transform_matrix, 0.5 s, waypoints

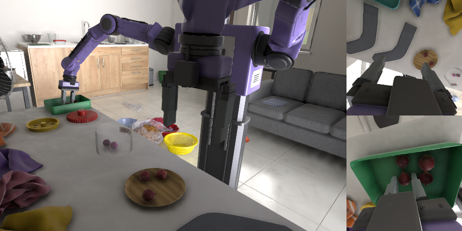R 270 -773 814, 18 -3 -98, -97 18 -18, 36. L 625 240 1074, 0 0 -100, 0 -100 0, 94. Base. Camera 963 430 1234, -77 -54 -35, -58 81 5
right matrix: -0.187 -0.966 0.179 0.270 -0.982 0.185 -0.031 -0.773 -0.003 -0.182 -0.983 0.814; gripper: 0.036
left matrix: 1.000 0.000 0.000 0.625 0.000 -1.000 0.000 0.240 0.000 0.000 -1.000 1.074; gripper: 0.094
base: 0.000 0.000 0.000

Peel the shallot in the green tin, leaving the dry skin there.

right matrix: -0.187 -0.966 0.180 0.271 -0.982 0.185 -0.032 -0.773 -0.002 -0.183 -0.983 0.814; gripper: 0.030
